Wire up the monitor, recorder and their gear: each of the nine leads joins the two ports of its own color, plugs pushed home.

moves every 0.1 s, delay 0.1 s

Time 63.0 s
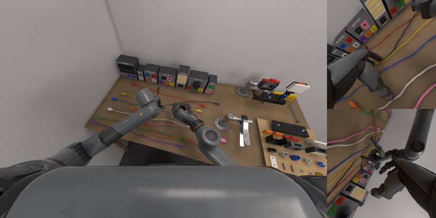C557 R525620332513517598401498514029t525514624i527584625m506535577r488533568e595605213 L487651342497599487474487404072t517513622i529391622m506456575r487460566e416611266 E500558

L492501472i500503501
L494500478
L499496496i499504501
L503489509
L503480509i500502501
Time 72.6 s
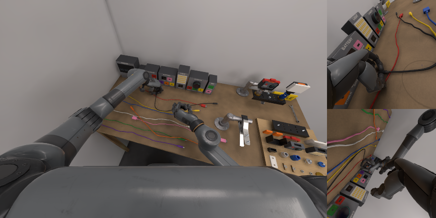C557 R525620332513517598401498514029t525514624i527584625m506535577r488533568e595605213 L488657380507600500408506461000t517468607i525446609m506456571r487460563e425595295 E500558

Lm500500497r500500497
R498500502 L500499500t501494498i500506497m500500497r500499498
R492501507500499500500 L500495500t501490496i499509494r500499498
R483502516500498500500 L500488500t502488495i499511493m500500497r500499498
R470503527500496500500 L500478500500499500500r500499498
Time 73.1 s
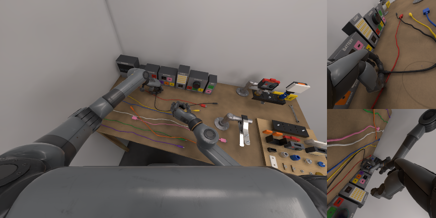C557 R522621335512517598401498513029t525514624i527584625m506535577r488533568e596606216 L488655380507600500408506461000t517467607i525446609m506456567r487459559e425594295 E500558

R460506537500495500500 L501469499500498500500m500499498r500499498
R456510542500495500500 L503464498500495500500
R458514542499494500500 L505465495500493500500m500499499r500499499
R465516537499494500500 L509473492500492500500
R475516529500496500500 L510483492500493500500
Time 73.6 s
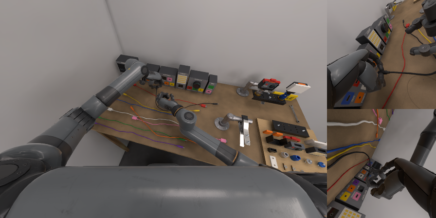C557 R501625355503517598400498504029t525514624i527584625m506535577r488533568e590613246 L490638379507600501412506454000t516466607i525446609m506455564r486457557e420593294 E500558

R487511516500498500500 L508493494500496500500
R495505506 L504499497500498500500
hold
hold
R500500500500499500500
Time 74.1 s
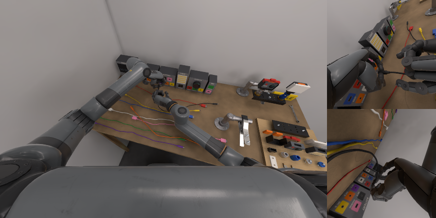C557 R495629362501517598400498501029t525514624i527584625m506535577r488533568e580616252 L493635377507600501414506449000t516466607i525446609m506455564r486457557e418594292 E500558

hold
hold
R498500504
R496501509
R495502515
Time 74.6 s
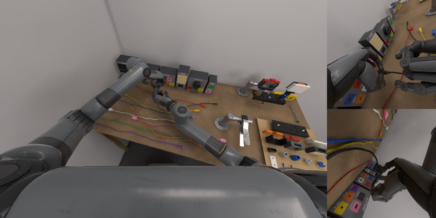C557 R494629363500517599400498500029t525514624i527584625m506535577r488533568e580616253 L493635377507600501414506449000t516466607i525446609m506455564r486457557e418594292 E500558

R496503518
R497502513
R499501506
hold
hold
